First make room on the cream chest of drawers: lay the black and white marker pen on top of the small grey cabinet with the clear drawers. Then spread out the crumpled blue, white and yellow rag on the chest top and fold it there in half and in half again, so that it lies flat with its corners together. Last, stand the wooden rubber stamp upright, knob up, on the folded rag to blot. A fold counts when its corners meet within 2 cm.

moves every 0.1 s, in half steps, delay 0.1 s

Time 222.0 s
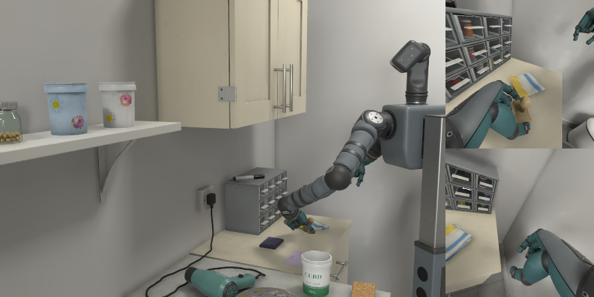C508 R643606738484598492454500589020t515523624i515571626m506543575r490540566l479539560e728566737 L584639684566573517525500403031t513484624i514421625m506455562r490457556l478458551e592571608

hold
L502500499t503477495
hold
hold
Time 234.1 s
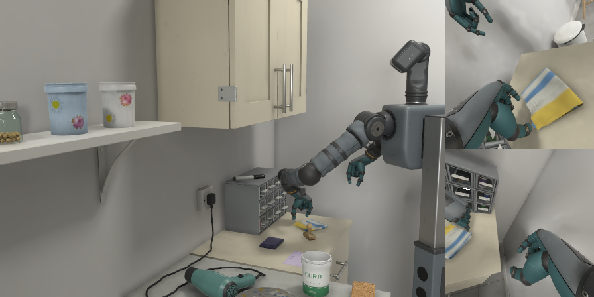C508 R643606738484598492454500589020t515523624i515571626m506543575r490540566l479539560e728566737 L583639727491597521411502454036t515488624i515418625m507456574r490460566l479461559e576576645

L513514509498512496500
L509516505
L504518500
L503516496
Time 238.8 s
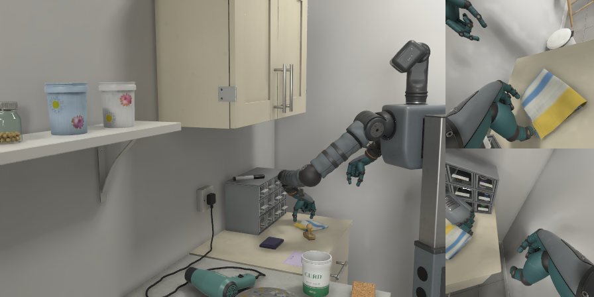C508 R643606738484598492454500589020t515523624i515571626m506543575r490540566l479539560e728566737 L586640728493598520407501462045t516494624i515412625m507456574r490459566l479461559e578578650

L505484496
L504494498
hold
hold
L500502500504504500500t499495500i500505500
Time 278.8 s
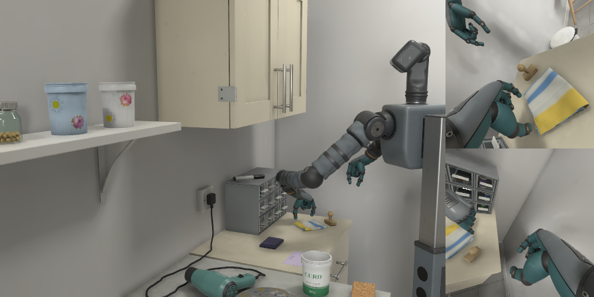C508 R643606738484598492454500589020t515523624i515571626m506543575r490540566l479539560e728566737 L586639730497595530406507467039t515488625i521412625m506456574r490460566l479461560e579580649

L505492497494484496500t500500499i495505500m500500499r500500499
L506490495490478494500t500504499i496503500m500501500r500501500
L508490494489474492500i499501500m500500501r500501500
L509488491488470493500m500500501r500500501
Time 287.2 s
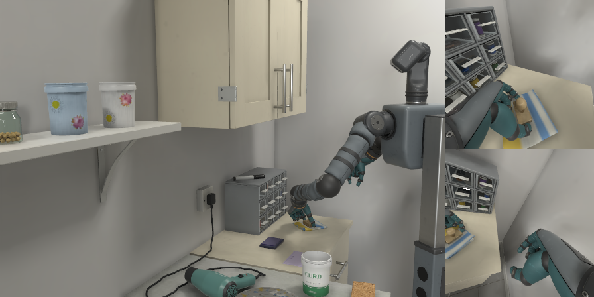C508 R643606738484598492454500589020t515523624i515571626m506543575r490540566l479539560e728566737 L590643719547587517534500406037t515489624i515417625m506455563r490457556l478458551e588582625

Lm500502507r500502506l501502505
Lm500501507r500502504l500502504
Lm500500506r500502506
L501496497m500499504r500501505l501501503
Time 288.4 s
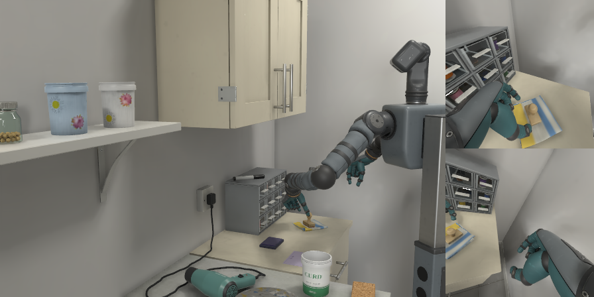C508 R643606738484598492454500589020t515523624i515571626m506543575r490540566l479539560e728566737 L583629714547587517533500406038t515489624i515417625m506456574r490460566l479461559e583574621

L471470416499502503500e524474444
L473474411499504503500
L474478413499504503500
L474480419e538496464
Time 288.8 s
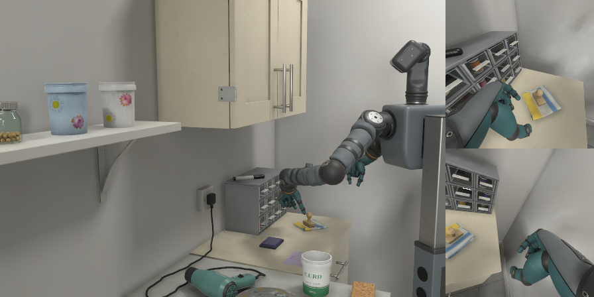C508 R643606738484598492454500589020t515523624i515571626m506543575r490540566l479539560e728566737 L576622696545588516531501405038t515489624i515417625m506456574r490460566l479461559e587567608

L480484436498502501500e536510478
L490490456
L496496478
hold
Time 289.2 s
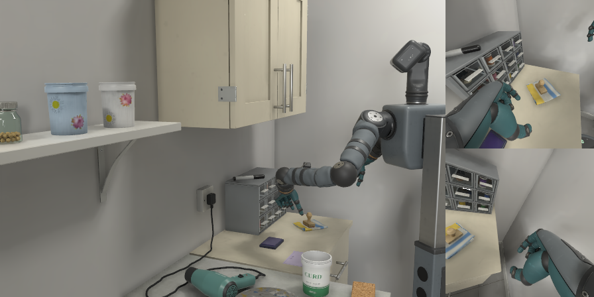C508 R643606738484598492454500589020t515523624i515571626m506543575r490540566l479539560e728566737 L571619684545588515531501405038t515489624i515417625m506456574r490460566l479461559e595567602

hold
hold
hold
hold
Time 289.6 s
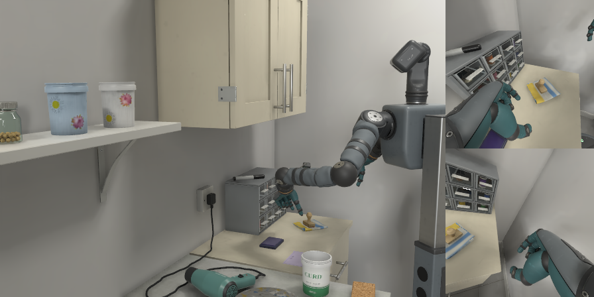C508 R643606738484598492454500589020t515523624i515571626m506543575r490540566l479539560e728566737 L571620684545588515530500405038t515489624i515417625m506456574r490460566l479461559e595567602

L502498499
hold
hold
hold
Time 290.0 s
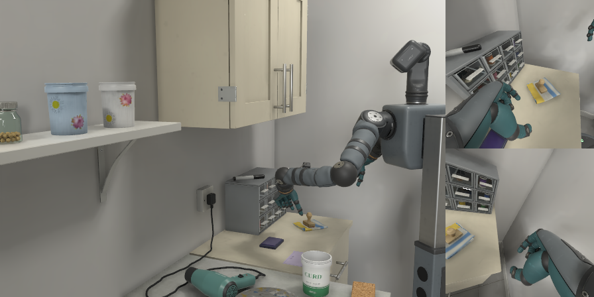C508 R643606738484598492454500589020t515523624i515571626m506543575r490540566l479539560e728566737 L571620684545588515530500405038t515489624i515417625m506456574r490460566l479461559e595567602

done
